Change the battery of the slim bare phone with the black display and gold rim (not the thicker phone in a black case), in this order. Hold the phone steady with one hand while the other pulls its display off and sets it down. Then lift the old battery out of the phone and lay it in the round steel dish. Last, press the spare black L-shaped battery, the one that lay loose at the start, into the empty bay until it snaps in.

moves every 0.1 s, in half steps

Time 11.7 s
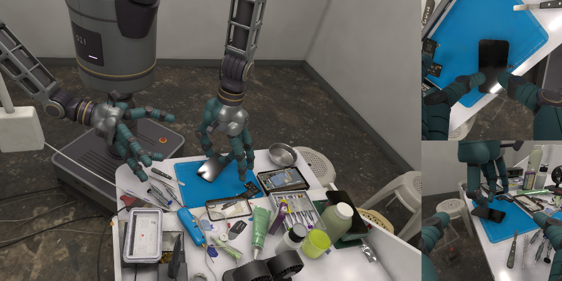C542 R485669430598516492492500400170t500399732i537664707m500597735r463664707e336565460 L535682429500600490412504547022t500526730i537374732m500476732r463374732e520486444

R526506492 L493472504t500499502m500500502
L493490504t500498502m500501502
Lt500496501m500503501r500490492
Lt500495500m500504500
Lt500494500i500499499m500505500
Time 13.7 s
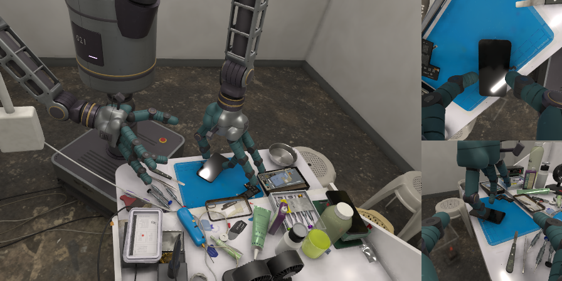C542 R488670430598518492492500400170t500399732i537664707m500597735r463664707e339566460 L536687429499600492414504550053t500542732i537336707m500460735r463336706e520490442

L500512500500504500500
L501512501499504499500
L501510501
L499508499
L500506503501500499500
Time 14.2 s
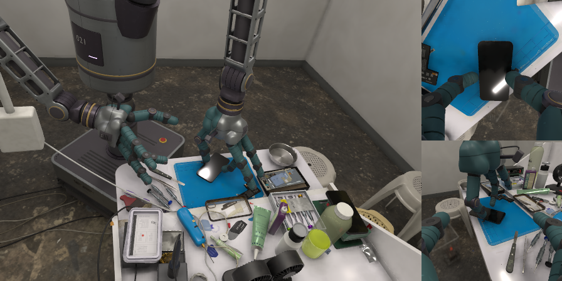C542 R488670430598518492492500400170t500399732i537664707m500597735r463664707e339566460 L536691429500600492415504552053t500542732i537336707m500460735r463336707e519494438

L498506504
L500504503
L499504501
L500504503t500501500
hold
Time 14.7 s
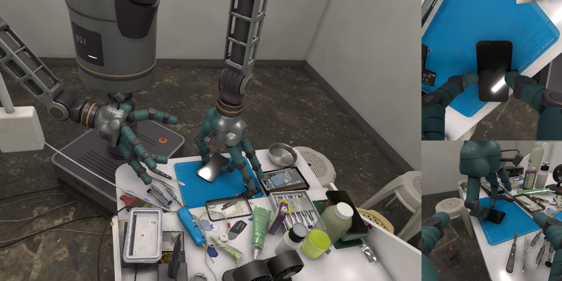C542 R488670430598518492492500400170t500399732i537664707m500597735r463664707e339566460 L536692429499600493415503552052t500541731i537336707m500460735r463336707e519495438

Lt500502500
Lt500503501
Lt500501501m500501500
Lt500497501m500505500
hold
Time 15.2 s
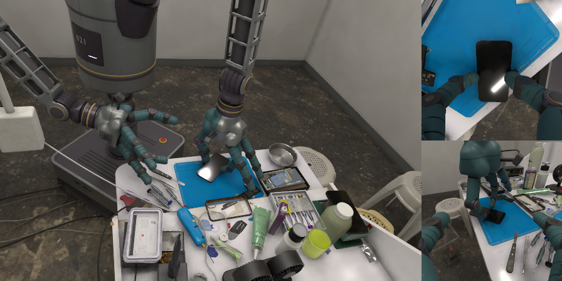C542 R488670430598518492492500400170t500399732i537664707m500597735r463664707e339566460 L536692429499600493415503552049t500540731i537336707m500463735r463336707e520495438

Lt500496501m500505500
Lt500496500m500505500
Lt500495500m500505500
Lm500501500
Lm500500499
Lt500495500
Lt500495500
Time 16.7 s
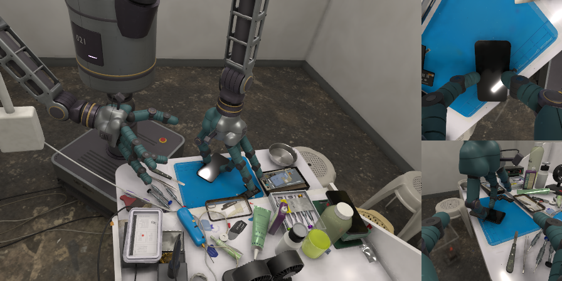C542 R488670430598518492492500400170t500399732i537664707m500597735r463664707e339566460 L536692429499600493415503552041t500534732i537336707m500464735r463336707e521495439

Lt500493497i500510508m500510497r500510508
Lt500492498i500510508m500511497r500510508
Li500510508r500510508
Li500510507r500510507
Li500510507r500510507
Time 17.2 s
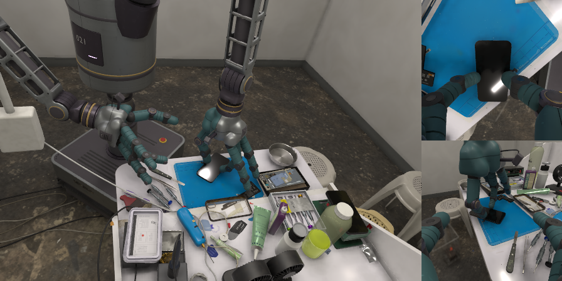C542 R488670430598518492492500400170t500399732i537664707m500597735r463664707e339566460 L536692429499600493415503552041t500534732i537349718m500465734r463349717e521495439

Li500511507r500511507
Li500511507r500511507
Li500511506r500511506
Li500511506r500511506
L504500499i500509505r500510505e493510490
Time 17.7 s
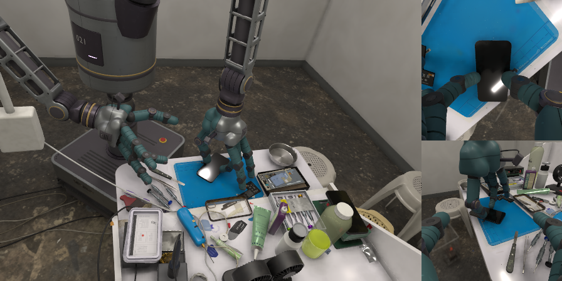C542 R488670430598518492492500400170t500399732i537664707m500597735r463664707e339566460 L536692429499600493415503552041t500534732i537366728m500465734r463366728e521495438

Li500508504r500510505e495508491
L503498500
hold
L501496499i500503501
L501494499
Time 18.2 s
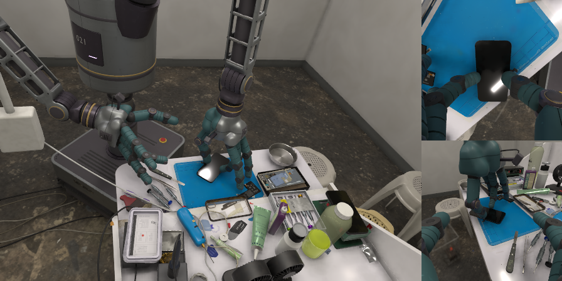C542 R488670430598518492492500400170t500399732i537664707m500597735r463664707e339566460 L536692429499600493415503552041t500534732i537375732m500465734r463376732e521495439

L503492500
L501490501
L500490503
L497488503
L497488503
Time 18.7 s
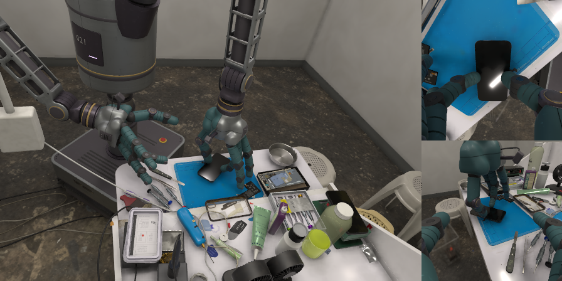C542 R488670430598518492492500400170t500399732i537664707m500597735r463664707e339566460 L536691429500600492415504552040t500534732i537376732m500465734r463376732e520494439

L499488501
L498492504
hold
hold
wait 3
L497494506
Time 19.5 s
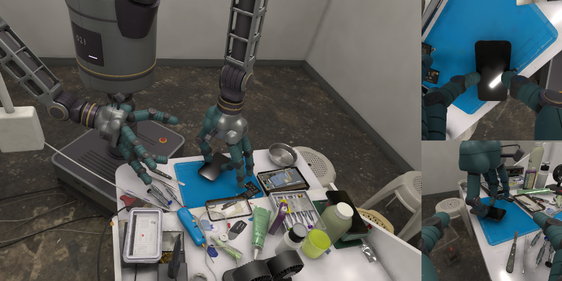C542 R488670430598518492492500400170t500399732i537664707m500597735r463664707e339566460 L536690429500600492415504552041t500534732i537376732m500465734r463376732e520492440

hold
hold
hold
hold
R510500502500498500500 L497488503
R520502498500496500500 L497480503500498500500
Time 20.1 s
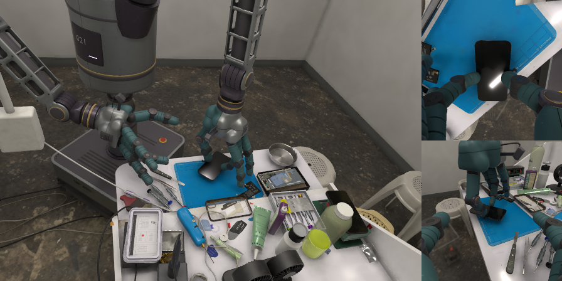C542 R489670429598518493493501400170t500399732i537664707m500597735r463664707e340566459 L536688429500600492415504552041t500534732i537376732m500465734r463376732e520492440

R526502498500496500500 L497472503500494500500
R526504498500496500500 L496468504500492500500
R525504501499496499500 L491462503501486499500
R524504496497496500500 L489460503501482499500
R524504496499496501500 L486460502503478500500
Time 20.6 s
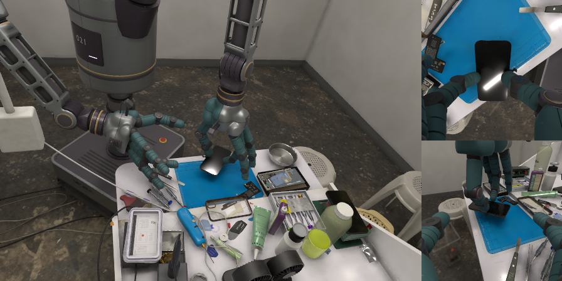C542 R495672428599517497497500400170t500399732i537664707m500597735r463664707e348568458 L536681428502600493410505543041t500534732i537376732m500465734r463376732e521483446

R526502498 L484462504503476500500
R527504499500498500500 L489464503500472500500
R524504496500498500500 L479468501499470501500
R521504493499496501500 L480470502499466501500
R526502498 L482468501500466500500
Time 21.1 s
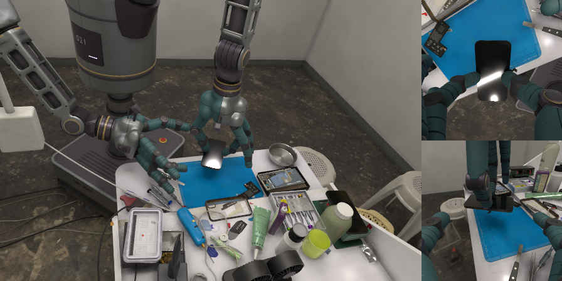C542 R502674427598517502502500400170t500399732i537664707m500597735r463664707e357569457 L532671428504600495401504515041t500534732i537376732m500465734r463376732e521475453

R527502499499498501500 L482470501500468500500
R524502499500498500500 L483470500500470500500
R513500499 L487480504501480501500
hold
R500498503
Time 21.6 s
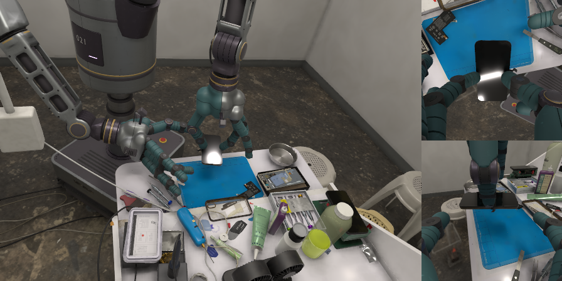C542 R506675426598517503503500400170t500399732i537664707m500597735r463664707e362571457 L529667427504600496400504496041t500534732i537376732m500465734r463376732e519471456

hold
hold
hold
R498496504
R500494506
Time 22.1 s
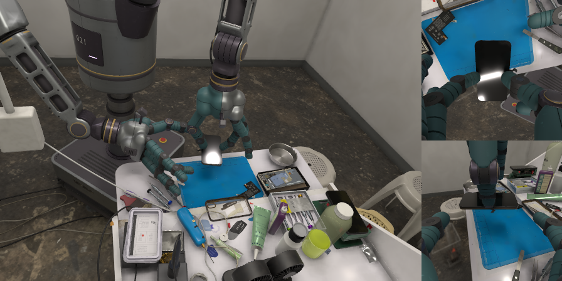C542 R507675426598517503503500400170t500399732i537664707m500597735r463664707e362571457 L529667427504600496400504497041t500534732i537376732m500465734r463376732e520471456

hold
hold
hold
R525498506t500505500m500495500
R554500510t500507501i500499501m500496501r500499501e548514501
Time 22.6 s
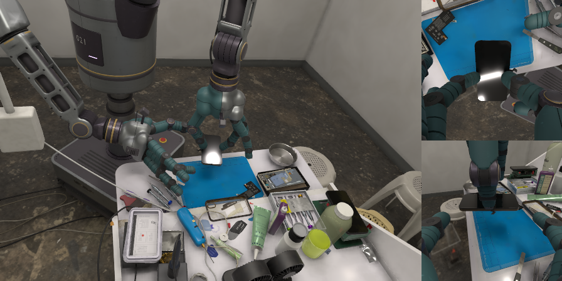C542 R510675427598517503503500400165t500402732i537664707m500595735r463664707e363571457 L529667427504600496400504497041t500534732i537376732m500465734r463376732e520471456

R572500515t500504500i500499500m500499500r500499500 L500496503
R568498510t500500501m500499500
R555498508t500502500i500498502m500494500r500498502
R541498505t500505501i500496503m500490501r500496503
R524496505t500500499i500506494m500499500r500506494
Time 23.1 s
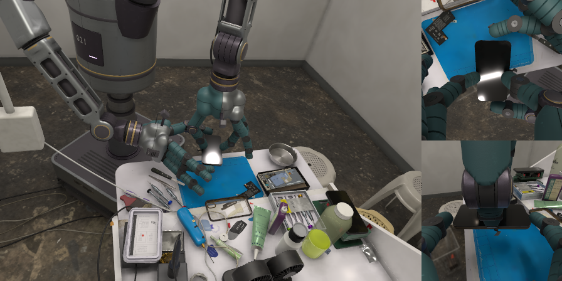C542 R524676428598517504504500400155t500405733i537658712m500589735r463658712e374574458 L530667427504600496400504497041t500534732i537376732m500465734r463376732e520471456

Rt500499499m500504499 L497496503
Ri500507494r500507494
hold
Rm500501500
Rt500505500m500496500
R500496500t500507500m500494500
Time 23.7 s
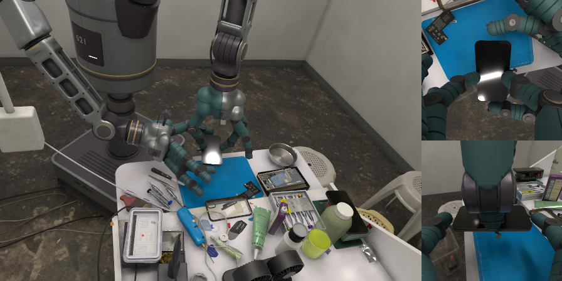C542 R525676429598517503503500400158t500406732i537665706m500592734r463665706e375575458 L529667427504600496400504497041t500534732i537376732m500465734r463376732e520471456

Rt500505500
Rm500494500
Rm500494500
R499496501t500502500m500494500
Rt500503500m500494500
